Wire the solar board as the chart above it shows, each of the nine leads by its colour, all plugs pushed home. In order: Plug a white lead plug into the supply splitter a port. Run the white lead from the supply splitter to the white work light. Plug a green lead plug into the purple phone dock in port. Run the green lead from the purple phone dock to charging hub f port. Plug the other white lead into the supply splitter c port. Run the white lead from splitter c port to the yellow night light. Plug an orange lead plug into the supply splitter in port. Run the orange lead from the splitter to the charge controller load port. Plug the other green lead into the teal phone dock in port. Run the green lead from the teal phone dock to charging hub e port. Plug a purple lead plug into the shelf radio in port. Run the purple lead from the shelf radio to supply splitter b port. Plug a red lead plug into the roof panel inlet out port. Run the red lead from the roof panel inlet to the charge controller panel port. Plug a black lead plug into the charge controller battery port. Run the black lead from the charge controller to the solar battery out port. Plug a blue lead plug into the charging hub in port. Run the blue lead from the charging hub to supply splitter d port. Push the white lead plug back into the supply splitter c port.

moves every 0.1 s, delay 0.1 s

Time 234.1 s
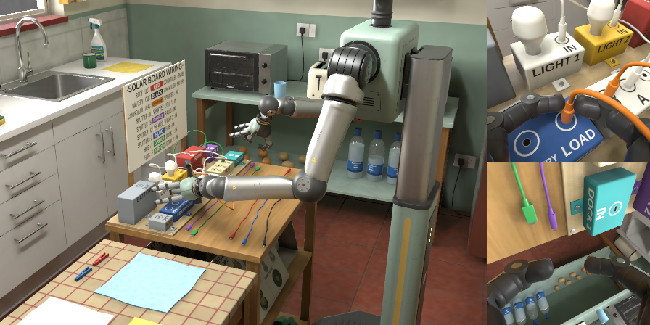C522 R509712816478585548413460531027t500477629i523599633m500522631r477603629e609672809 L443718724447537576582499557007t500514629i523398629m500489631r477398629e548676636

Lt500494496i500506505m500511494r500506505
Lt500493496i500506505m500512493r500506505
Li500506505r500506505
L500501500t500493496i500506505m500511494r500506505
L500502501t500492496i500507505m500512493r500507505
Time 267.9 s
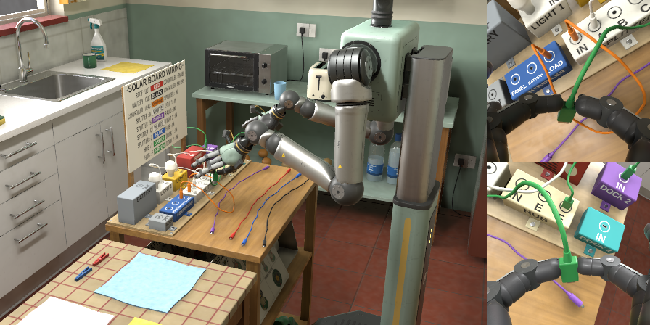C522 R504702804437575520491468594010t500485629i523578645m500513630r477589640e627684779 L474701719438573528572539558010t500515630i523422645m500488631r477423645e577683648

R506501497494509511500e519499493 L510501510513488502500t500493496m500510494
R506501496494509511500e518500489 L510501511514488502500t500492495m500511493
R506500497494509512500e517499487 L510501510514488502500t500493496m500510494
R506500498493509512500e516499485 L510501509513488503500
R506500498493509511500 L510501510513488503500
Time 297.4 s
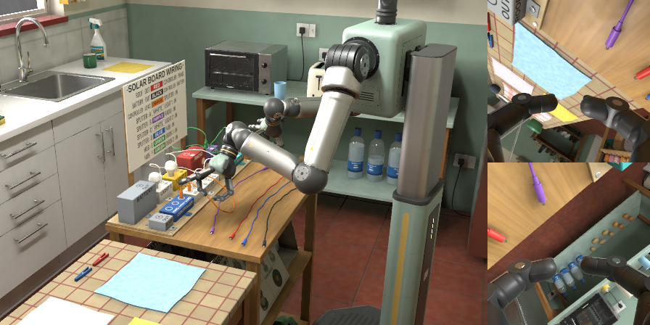C522 R524708815499579561434453559021t500480629i523603629m500518630r477602629e607668818 L472709682463580452590543501020t500520629i523397629m500482631r477397629e549671640

R494535505494497490500 L500526501501500491500
R497535504494499488500 L500526500499500491500
R498530503494500488500 L502527500498500491500
R499524502494501490500 L503527499498500492500
R500516501496501493500 L504525499497501493500
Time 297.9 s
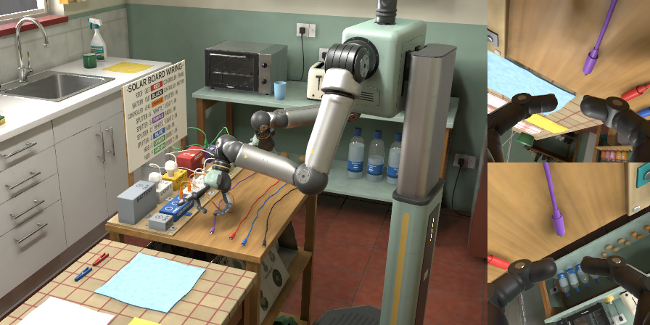C522 R521726817514584552426474562021t500480629i523603629m500518630r477602629e602670808 L472724682478585452597526501020t500520629i523397629m500482631r477397629e551675648

R501507500498500497500 L503515499498501496500
hold
L502499500500500500500
hold
R503500501500499500500
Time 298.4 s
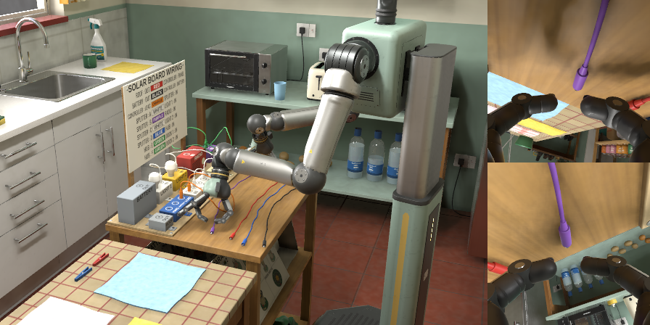C522 R521729817518585550425479563021t500480629i523603629m500518630r477602629e599670805 L472729682482585450598521500020t500520629i523397629m500482631r477397629e549675650

R511499500498495498500
R521497499495491496500
R526496499494489495500
R527496499494489494500
R526497499494489494500
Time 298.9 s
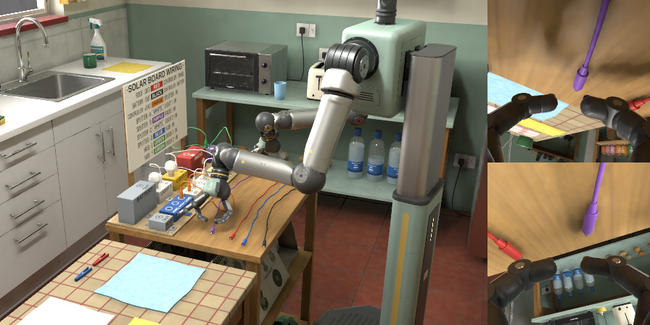C522 R530728816517587546416488553021t500480629i523603629m500518630r477602629e608674806 L472729682482585450598521500020t500520629i523397629m500482631r477397629e549675651

R526497500495489494500 L501499500
R526497500495489494500
R524499499495490494500
R515507499496493496500
R505515500
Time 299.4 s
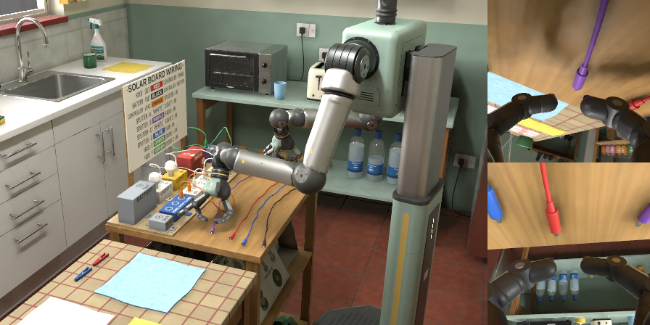C522 R543728815518590541406503535021t500480629i523603629m500518630r477602629e621678804 L472729682482585450598521500020t500520629i523397629m500482631r477397629e549675651

R500517500
R501513500
R506507498
R511502496
R514499495
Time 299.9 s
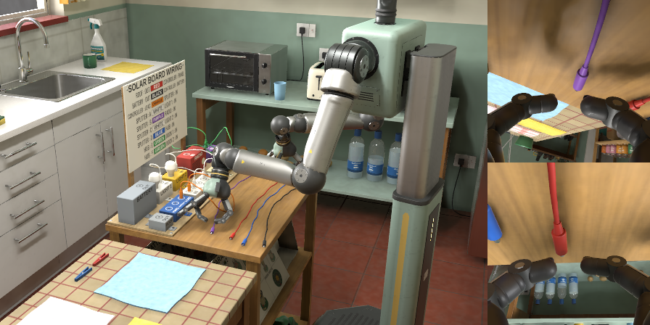C522 R544735815518590540406504534021t500480629i523603629m500518630r477602629e623679804 L472730682482585450598521500020t500520629i523397629m500482631r477397629e549675651

R515498495
R509493498
R499487501501501501500
R485487502503505503500
R475489501504509504500
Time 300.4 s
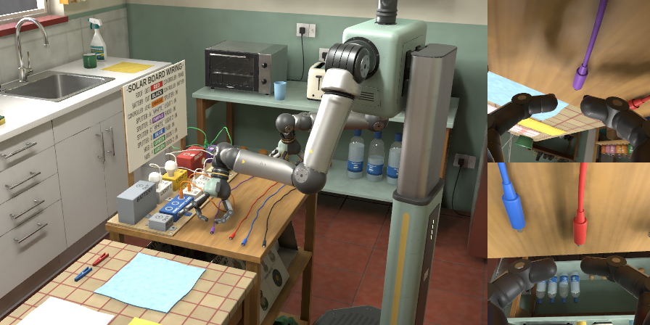C522 R547731814517590541407502536021t500480629i523603629m500518630r477602629e627679804 L472729682482585450598521500020t500520629i523397629m500482631r477397629e549675651

R472490501505511505500
R471492501506511506500
R472497502506510506500
R472501502506511506500
R472504501506511506500
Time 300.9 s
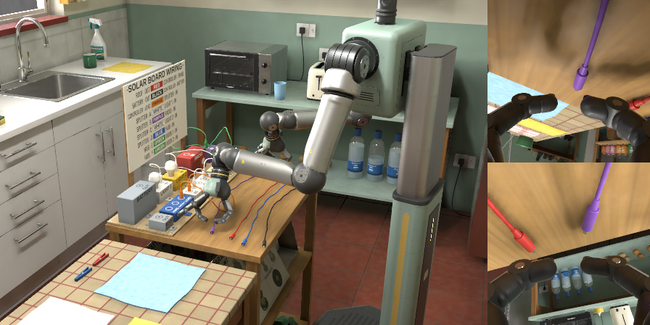C522 R531728815518587547416488553021t500480629i523603629m500518630r477602629e612675806 L472729682482585450598521500020t500520629i523397629m500482631r477397629e549675651

R474504502505509506500
R484502501503506504500
R495500500501502502500
hold
hold
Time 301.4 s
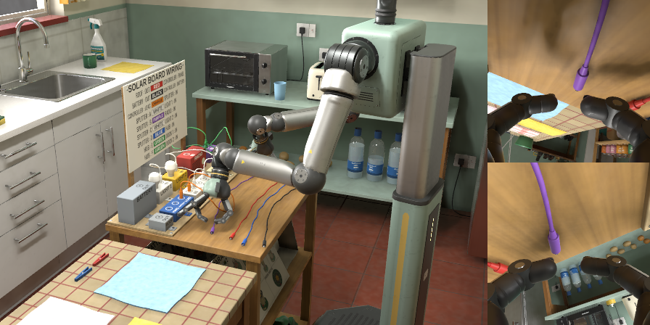C522 R522730815518584551424479562021t500480629i523603629m500518630r477602629e600670805 L472730682482585450598521500020t500520629i523397629m500482631r477397629e549675650

hold
hold
hold
R502500499
hold
hold
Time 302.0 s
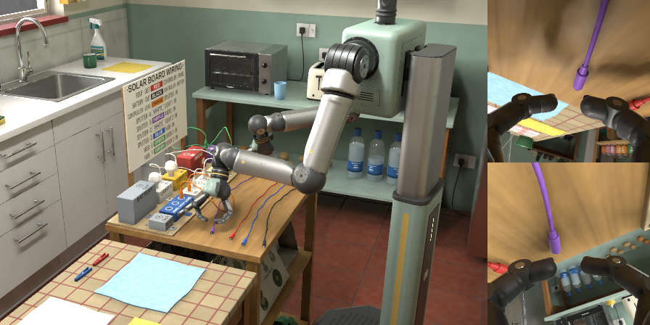C522 R522730815517585550424479561021t500480629i523603629m500518630r477602629e600671805 L472729682482585450598521500020t500520629i523397629m500482631r477397629e549675650

hold
R505506502502503502500 L502504501496502503500
R508513503503505503500 L503510501493504505500
R506516502502504502500 L503514500
R502515500 L502514500499501501500
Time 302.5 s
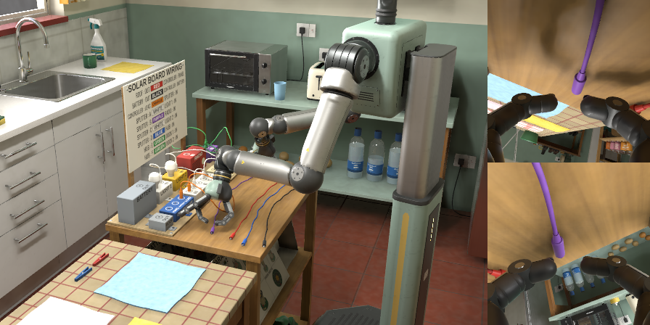C522 R523732816517584552426476563021t500480629i523603629m500518630r477602629e601671806 L473731682478582447597524497020t500520629i523397629m500482631r477397629e546673648

R501512500 L501511500
R501508500 L501507500
R501506501 L502506500
R501506501
hold
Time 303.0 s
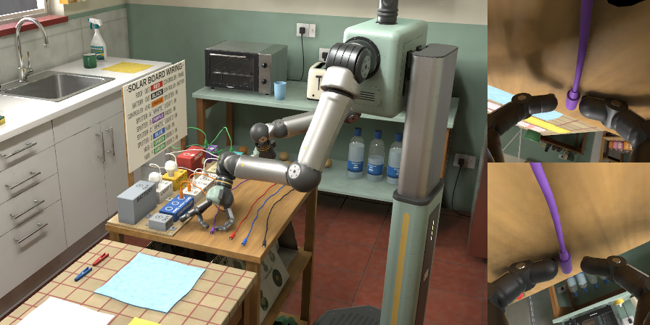C522 R524737816518584551428476565019t500481628i523603629m500518630r477602629e600671804 L473736682476580446597525494018t500518628i523397629m500482631r477397629e545673648

R501505501501500501500 Lt500503502
hold
hold
R500504500t500498502 L501503501t500503502
R499503499t500501501m500499500 L501502501t500500502m500502500
R499503498t500504501m500495500 Lt500496501m500505500
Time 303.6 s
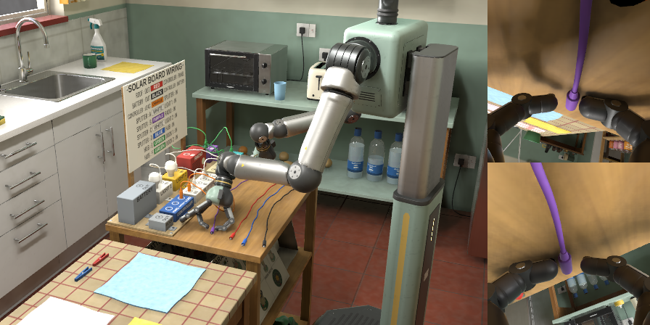C522 R524737816518584551427477565019t500481628i523603629m500518630r477602629e600671804 L473736682477581446597524494019t500518628i523397629m500482631r477397629e545673648

hold
Rt500504501m500495500 Lt500496501m500505500
Rt500504500m500495500 Lt500496501m500505500
Rt500504500m500495500 Lm500505500
Rt500504500m500495500 Lt500496500m500505500
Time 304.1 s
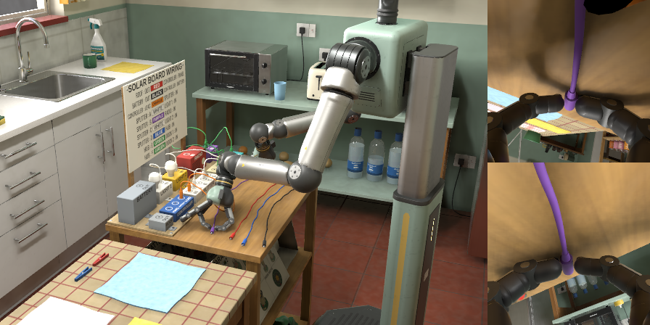C522 R524737815518584551428476565009t500485629i523603629m500512630r477602629e600671804 L473736682477581446597524494008t500515629i523397629m500489631r477397629e545673648

Rt500504500m500495500 Lt500499500m500505500
Rt500499500m500499499 Lt500499499i500502502m500503498r500501500
Rt500501499i500496503m500496497r500497503 Lt500498498i500506505m500505496r500504503
Ri500494505m500495497r500495504 L500502500r500506505
Rt500503499i500494505r500494505 Lt500498499i500506505r500505504
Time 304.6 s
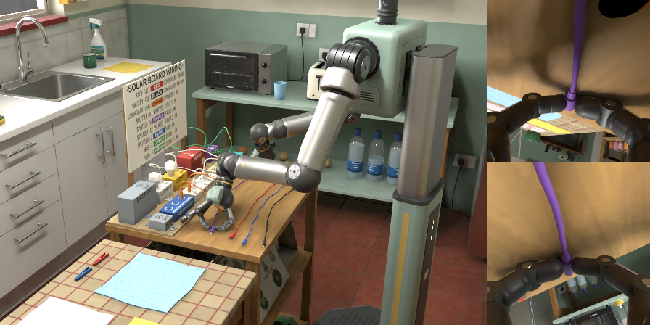C522 R524737815518584551428476565006t500486628i523601630m500510630r477601630e600671804 L473736682476581446597525494006t500514628i523400631m500491631r477402634e545673648

R501502501i500494505r500494505 Li500506505r500502502
R501501501i500494505r500494505 L500500500i500506505m500504498r500501501
R501499501i500493505r500493505 L500499500i500507505
R501498501i500493504r500493504 L501497500i500503502
R501496501t500502499i500496503r500494504 L501496500
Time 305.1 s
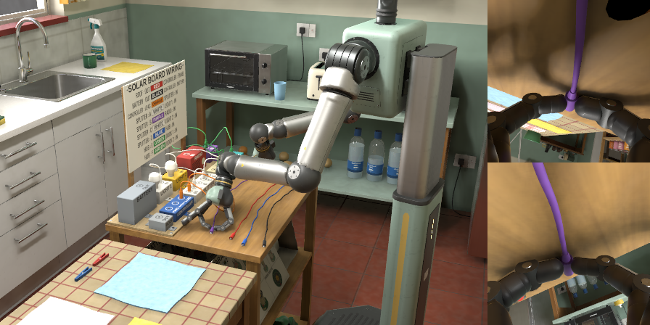C522 R523737815517584552428475565006t500486629i523593637m500510631r477593637e600671804 L473736682476581446597525494006t500515628i523407638m500491630r477407637e545673648

R501494500i500497502m500496498 L502494500i500501500
R502493500i500499500r500500501 L502492500i500501500m500503499r500499499
R502492501i500501499r500501499 L502491500
R502490501r500502499 L501490500r500498498
R501487500r500503497 L501487501m500503498
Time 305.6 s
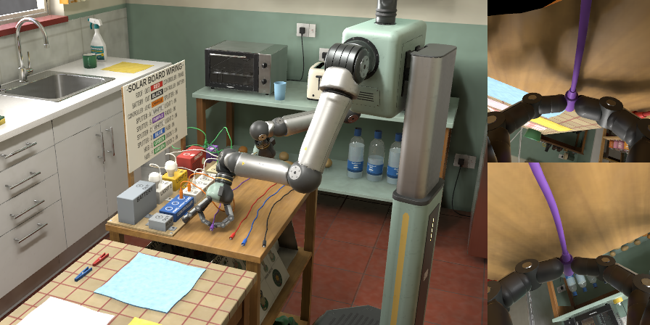C522 R523734815517584552428475565006t500486629i523589639m500510631r477589640e601671805 L473733682476581446597525494006t500514628i523411639m500491631r477408638e546673647

R501486500r500501499 L501485500
R501490500r500501499 L501490500
hold
hold
hold
hold
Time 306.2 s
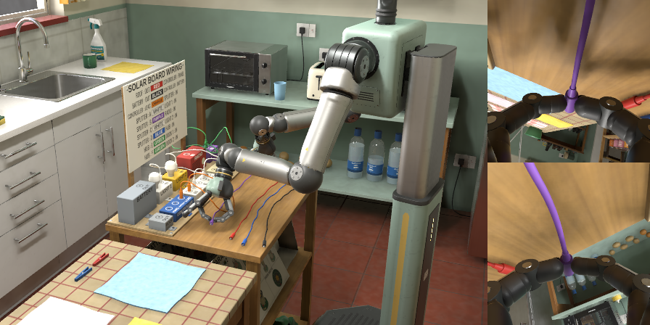C522 R523729815517584552428475565006t500486629i523590639m500510631r477591638e601671806 L473728682476580446597525494006t500514629i523410639m500491631r477410639e547673647

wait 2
L502499499
hold
L501499500
hold
R503499500i500501499m500495498 L503499500t500497499i500499499m500504497r500494496
R511497497501500502500t500504498i500498501m500492496r500497502 L515496494501500503500t500495498i500502501m500507496r500496497
R522495494501500504500t500506497i500494503m500491494r500494504 L529492488502499506500t500494498i500506503m500509495r500499499
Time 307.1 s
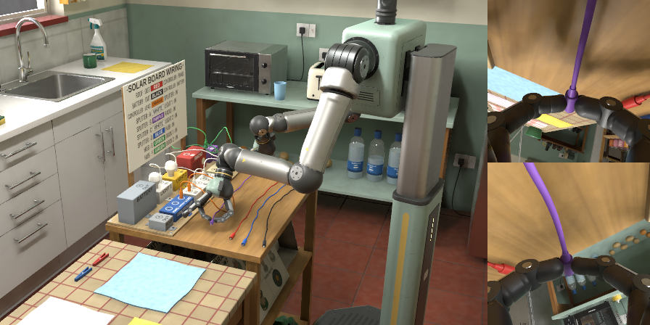C522 R524729815517584552428475565006t500486629i523590639m500510631r477591638e601671806 L473728682476580446597525494006t500514629i523410639m500491630r477409639e547673647

R532492492502500506500i500493504r500493504 L539489484502499508500t500494497r500501501
R536490490503500507500i500493504m500490494r500494504 L543488482503500509500t500493496i500505503m500510494r500501501e522483460
R537490489503500509500t500508496i500494503m500488493r500495503 L539489484503500510500t500492495i500504503m500512492
R538489488504500510500t500509495i500495503m500486492r500496502e533498523 L534490487503500510500t500491494i500504502m500514491r500501500
R538487488505500512500t500510494i500496502m500485490r500498501 L531489489503500510500t500490494i500505503m500516490r500501500
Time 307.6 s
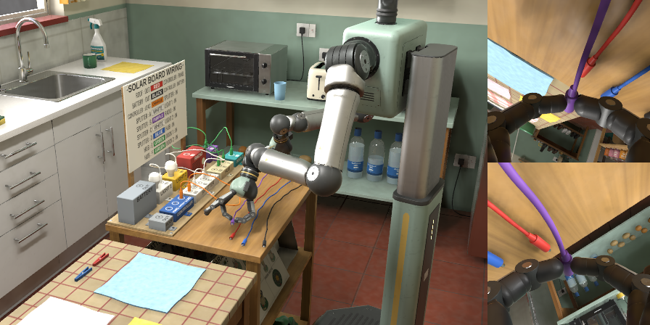C522 R539725810507583556432463563006t500486629i523582643m500509631r477584643e617673815 L492723674464579450592540496006t500514629i523416642m500491630r477410639e557665626

R532485489505501513500t500511493m500483489r500498501 L526488491504500510500t500488493i500504502m500518489r500501500
R519480493505501514500t500512492m500481487r500498501 L516484495504499510500t500487492m500519487r500504502
R504476498504501514500t500513492m500480486 L504482500504499510500i500502501r500506504
R492476500502501514500 L498480502504500511500t500489492m500517488r500507504
R484480499500502514500t500510494i500498501m500485490r500499500 L497480503504500511500t500492495i500502501m500512493
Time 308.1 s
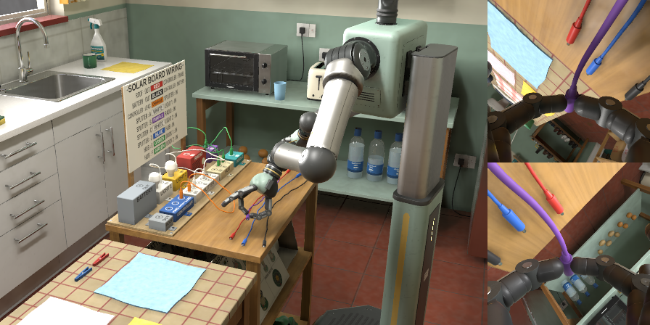C522 R552715806486577563444442559005t500486629i523578645m500509631r477580644e625665830 L503716671449574455582557500005t500514630i523421645m500491631r477414642e549648612

R474485499497504515500t500506496m500490494r500498500 L496483509508497508500t500494496m500509495r500502501
R465488498494505515500 L494487516513495505500i500501500r500501500
R460490497493506515500r500499500 L493491520516495502500r500501500
R457490496493506515500 L492493521518495501500
R457491497493506515500t500507496i500501500m500489494 L490494520517495501500i500499500r500502501
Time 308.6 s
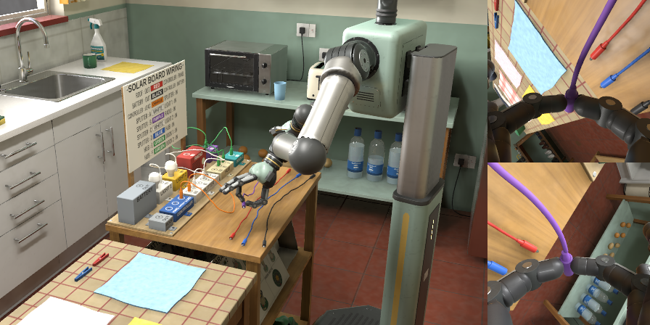C522 R535708805470574560467433567005t500486629i523577646m500509631r477578645e617661833 L499708677442574466574565516006t500514629i523423645m500491631r477420644e544643611

R455492497493505515500m500490494 L490495521518495501500
R455492497493505515500t500508495m500488493 L491496521518495501500
R456493497493506515500t500509494m500486491 L491495520517495502500t500493496m500510494r500502500
R456493497493506515500t500510494m500485490 L491495520517496503500t500494496m500509494
R455494496493505515500t500511493i500500499m500483489 L491496521518496503500
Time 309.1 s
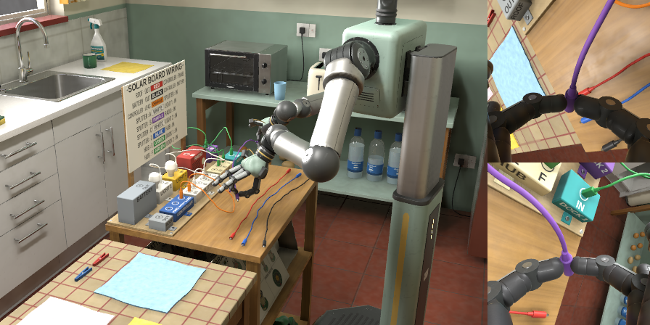C522 R510703803456572554493437577005t500486629i523578645m500509631r477578645e604659829 L493706689443581486570556544006t500514629i523422645m500491631r477422645e553649611

R455494496493505515500t500512492m500481487 L490497520518495503500
R456495497493505515500t500513491m500480486 L490497520517495503500t500493495m500511493r500499500
R457495497493505515500 L491496521517495504500t500493496i500501500m500510494e496500501
R457496496493505516500 L491497522517495505500
R457497496493505516500 L490498521517495505500
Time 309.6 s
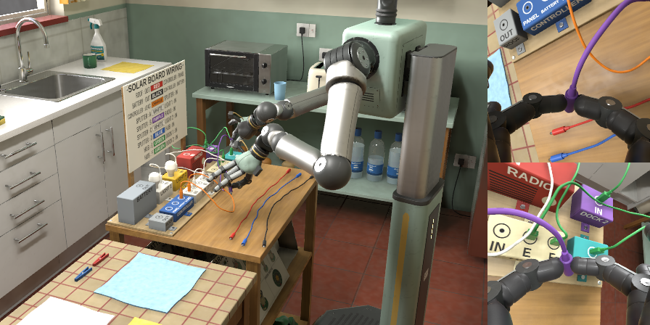C522 R484701801443564551518449584005t500486629i523578645m500509631r477578645e591655822 L488704701439579508562541567006t500514629i523423645m500491631r477422645e559654614

R459498496492504515500 L490498521517495505500t500492495i500499500m500512493
R462497497492504515500e482496480 L492497522516494505500t500494496m500509494r500501500
R464498497492504515500e482495478 L493497523516494506500t500493496m500510494
R466500497491503515500e484497476 L493498523516494506500t500494496m500509495
R467500497490503515500 L492499524516493507500t500493496m500510494
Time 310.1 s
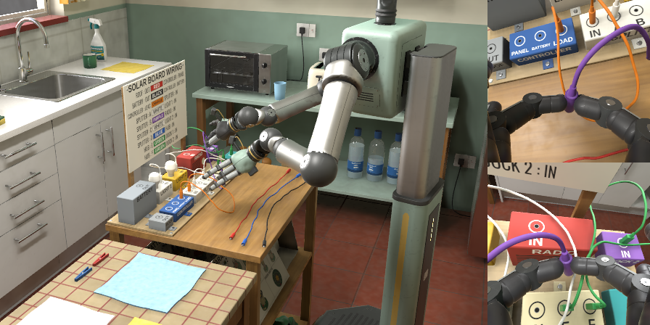C522 R461699799431554548537470588005t500486629i523578645m500509631r477578645e580653811 L481703713431568524551523583006t500514629i523422645m500491631r477423645e552654616

R471502498491503514500 L492499524515492507500t500494496m500509495
R474503497491503514500 L493499524515492506500t500493496m500510494
R481503498492502512500 L495498521512493505500r500499500
R489502498494501508500 L499499515508494504500t500494496m500509495
R496501500 L501499508
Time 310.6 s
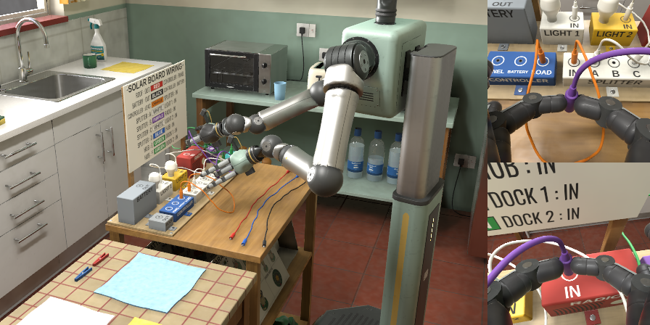C522 R444700797421542544546496588005t500486629i523578645m500509631r477578645e573652797 L476703725420552530537503593006t500514629i523422645m500491631r477423645e559668630

R500500500499500501500t500510494i500499501m500484490r500499501
Rt500507496m500489494
R502499499
L501499501
Re497495505
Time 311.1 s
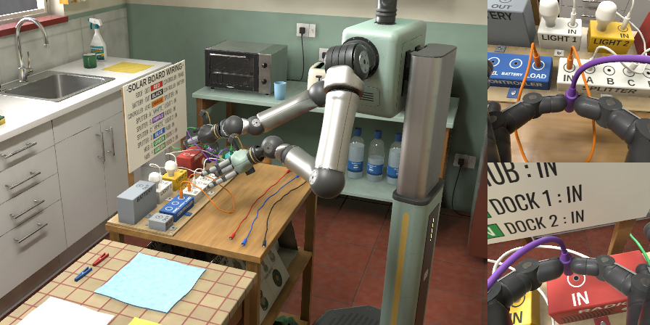C522 R443700797419541543547500588005t500486629i523577645m500509631r477577646e572652795 L476703727418550529534501594006t500514629i523422645m500491631r477422645e560670633

Re495491508
R501499501500500501500e494490508
R501499500e496493505
Re498496502
hold
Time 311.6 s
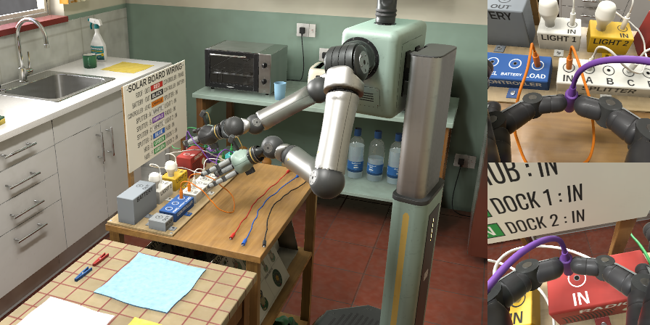C522 R442700797419540543547500588005t500486629i523577645m500509631r477577646e571648798 L476703727418550529534501594006t500514629i523422645m500491631r477422645e560671633

hold
hold
R501503502502501495500r500501499
R501509504504502491500t500508496m500488493e494499481
R500509503503501494500t500509495i500501500m500487492e495501479
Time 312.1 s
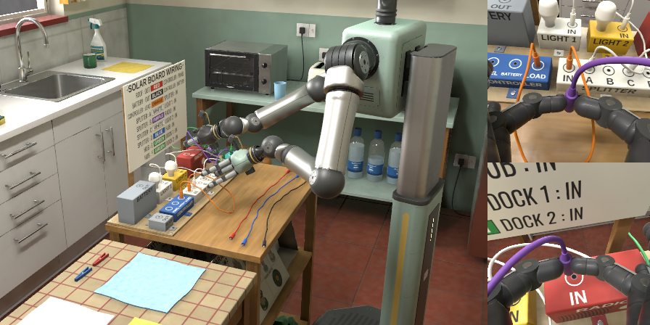C522 R442702798422543545548496588005t500486629i523577645m500509631r477577645e570648798 L476703727418550529534501594006t500514629i523422645m500491631r477422645e560670633

R501509501t500508495e497502484
R501504501
hold
hold
hold
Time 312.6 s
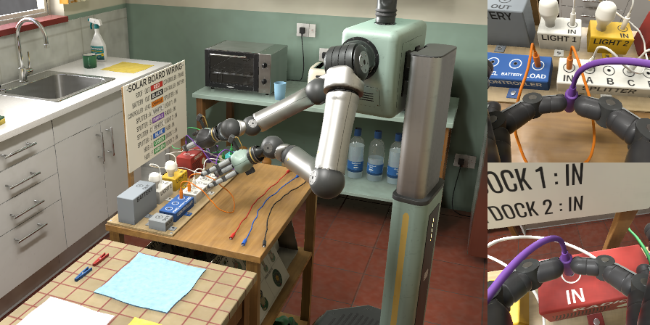C522 R442705798423545546548493588005t500486629i523578645m500509631r477578645e569648791 L476703727418550529534501594006t500514629i523422645m500491631r477422645e560670633

hold
hold
hold
R502498501
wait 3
R501501500500501502500
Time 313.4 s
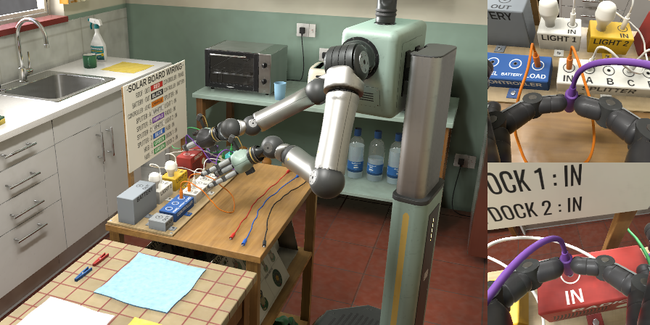C522 R442705798423545546548493587005t500486629i523578645m500509631r477578645e569648792 L476703727418550529534501594006t500514629i523422645m500491631r477422645e560670633

R500504501501502504500
R501504501501501503500
R501502501e499501488
R502502501
R503502500
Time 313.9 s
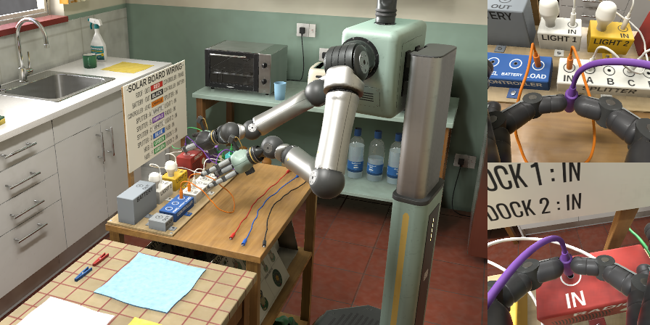C522 R441707799423542547549494587005t500486630i523578645m500509631r477578645e568649787 L476703727418550529534501594006t500514629i523422645m500491631r477422645e560670633

R502501500t500509495m500486492
Rt500510494m500484490
Rt500512493m500482488
Rt500513491m500480486 L501499500
Rt500515490m500477483
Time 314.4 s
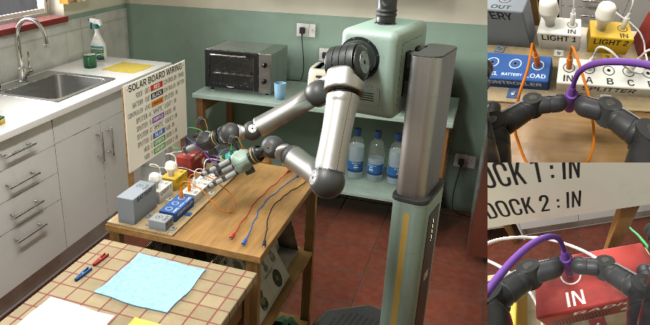C522 R441707799422542547549494587005t500486630i523578645m500509631r477578645e568649785 L476703727418550529534501594006t500514629i523422645m500491631r477422645e560670633

R502500500499500502500t500516489m500476482
R503500500499501504500
R503501499
R503502499
R503504499499500501500
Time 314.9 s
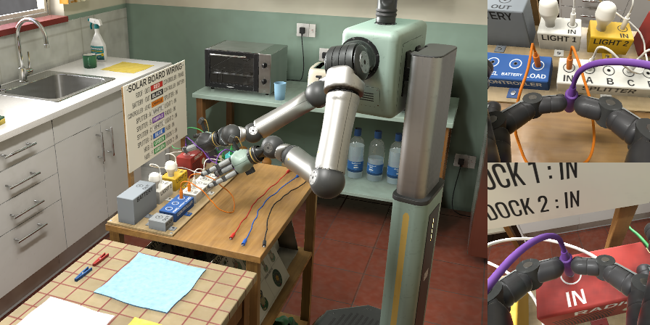C522 R442707799421539548550496586005t500487630i523578645m500510631r477578645e568649784 L476702727418550529534501594006t500514629i523422645m500491631r477422645e560670633

R503505500
hold
R502505500
hold
hold
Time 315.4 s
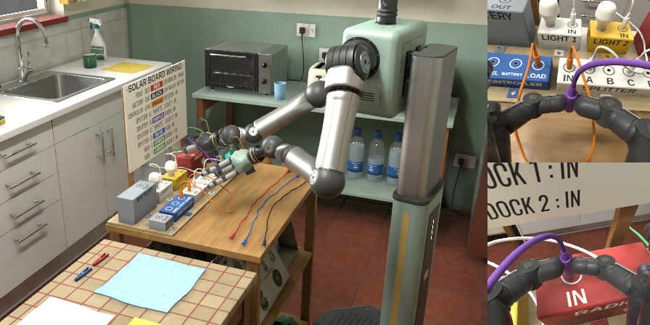C522 R442708799421538548550496586005t500487630i523578645m500510631r477578644e568649782 L476702727418550529534501594006t500514629i523422645m500491631r477422645e560670633

hold
R503505500e499499503
Re499498506
hold
R502503500
